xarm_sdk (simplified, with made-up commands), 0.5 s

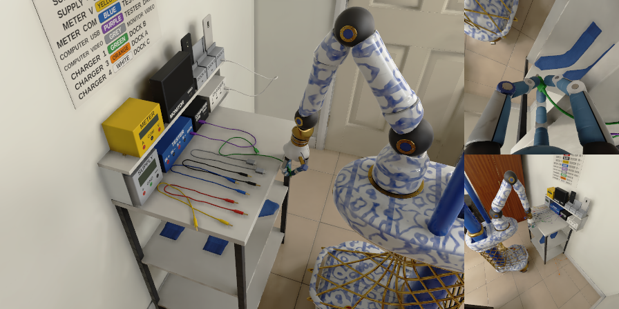R 396 -44 782, 15 0 -99, 99 2 15, 12, tips 0 -12 146, 12 6 147, -14 8 147. Base. Camera 180 912 1749, 31 -67 -67, -92 -38 -4
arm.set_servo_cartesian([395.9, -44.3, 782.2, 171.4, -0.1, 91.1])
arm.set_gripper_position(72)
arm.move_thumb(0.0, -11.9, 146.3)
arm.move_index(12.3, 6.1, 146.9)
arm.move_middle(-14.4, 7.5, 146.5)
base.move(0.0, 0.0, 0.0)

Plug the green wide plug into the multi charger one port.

arm.set_servo_cartesian([371.7, -51.7, 822.8, 178.7, -7.3, 78.0])
arm.set_gripper_position(0)
arm.move_thumb(0.0, 3.0, 137.6)
arm.move_index(-9.8, -5.0, 132.9)
arm.move_middle(6.7, -2.6, 133.4)
